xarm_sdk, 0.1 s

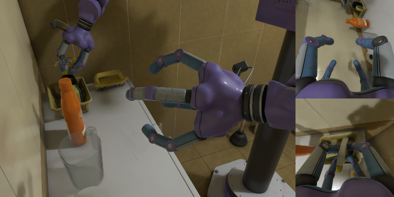R 776 -581 157, 56 -3 -83, -77 -38 -50, 26, tips 0 -21 178, 23 0 178, 0 25 178, -23 0 178. L 822 64 373, 34 -89 -30, -80 -11 -59, 100, tips 0 60 179, 59 0 179, 0 -60 179, -60 0 179. Camera 1081 394 674, -49 -65 -58, -79 61 -2
right.set_servo_cartesian([775.9, -580.8, 156.9, -148.7, -13.9, -71.9])
right.set_gripper_position(115)
right.move_thumb(0.0, -20.7, 177.9)
right.move_index(23.2, 0.1, 177.8)
right.move_middle(-0.2, 25.2, 178.1)
right.move_ring(-22.6, 0.2, 178.4)
left.set_servo_cartesian([821.7, 64.3, 373.3, -116.8, -48.9, -138.3])
left.set_gripper_position(435)
left.move_thumb(0.0, 59.7, 179.2)
left.move_index(59.3, 0.0, 179.1)
left.move_middle(-0.5, -60.0, 178.9)
left.move_ring(-60.0, -0.4, 178.9)

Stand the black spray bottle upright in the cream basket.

right.set_servo_cartesian([775.8, -579.4, 146.9, -148.6, -14.0, -71.9])
right.set_gripper_position(52)
right.move_thumb(0.0, -8.0, 170.8)
right.move_index(3.5, 0.2, 166.9)
right.move_middle(-0.2, 4.6, 166.5)
right.move_ring(-1.0, -0.7, 166.4)
left.set_servo_cartesian([821.6, 64.3, 373.4, -116.8, -49.0, -138.3])
left.set_gripper_position(437)
left.move_thumb(0.0, 59.8, 179.2)
left.move_index(59.3, 0.0, 179.0)
left.move_middle(-0.4, -60.5, 179.0)
left.move_ring(-59.8, -0.3, 178.9)
